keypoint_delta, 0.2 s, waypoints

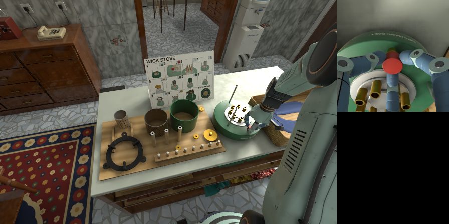R 410 619 416, -1 100 -1, -99 -1 11, 23, tips 0 -19 146, 16 10 146, -17 10 146. Base. Head -12 50. Camera 1534, 0 77 64, 100 0 0

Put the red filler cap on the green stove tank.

R500501500485500502515500499t500508497i490495495m510493495
